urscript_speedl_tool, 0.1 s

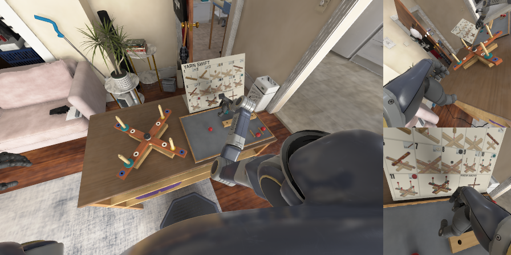R 169 601 533, -39 92 8, 22 1 98, 31, tips 15 15 108, 16 79 108, 6 43 75, -10 41 66, -22 39 59. L -558 426 107, 21 91 35, -48 41 -78, 56, tips 15 -11 125, 21 -82 126, 4 -82 125, -13 -83 122, -27 -84 109. Base. Head -19 56. Camera 670, 0 83 56, 100 0 0

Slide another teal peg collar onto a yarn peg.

speedl(in_tool([-0.122, 0.148, 0.016, -0.07, 0.00, 0.35]), a=5) # right
rq_move(173) # right
set_thumb([0.000, 0.000, 0.000]) # right
set_index([0.000, 0.000, 0.000]) # right
set_middle([0.000, 0.000, 0.000]) # right
set_ring([0.000, 0.000, 0.000]) # right
set_little([0.000, 0.000, 0.000]) # right
speedl(in_tool([0.000, 0.000, 0.000, 0.00, 0.00, 0.00]), a=5) # left
rq_move(106) # left
set_thumb([0.000, 0.000, 0.000]) # left
set_index([0.000, 0.000, 0.000]) # left
set_middle([0.000, 0.000, 0.000]) # left
set_ring([0.000, 0.000, 0.000]) # left
set_little([0.000, 0.000, 0.000]) # left
set_base([0.000, 0.000, 0.00])
set_head([0.00, 0.00])
